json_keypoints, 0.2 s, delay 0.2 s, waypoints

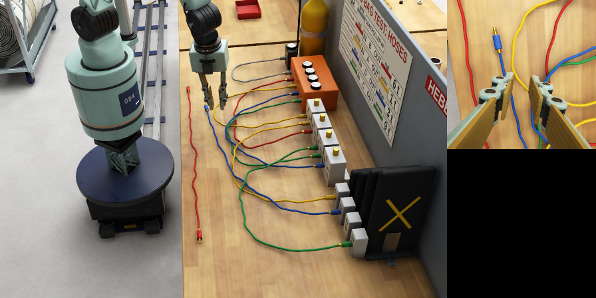R 618 -56 886, 1 10 -99, 92 39 5, 28. Base. Camera 1419 -1261 1895, -41 64 -65, 86 51 -4
{"arm": {"points": [615.8, -68.1, 1005.3, 595.6, -65.0, 884.7, 639.4, -46.5, 887.2]}, "base": [0.0, 0.0, 0.000]}

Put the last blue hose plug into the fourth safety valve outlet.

{"arm": {"points": [560.6, -37.3, 1000.0, 533.0, -38.5, 880.8, 571.9, -11.0, 881.1]}}
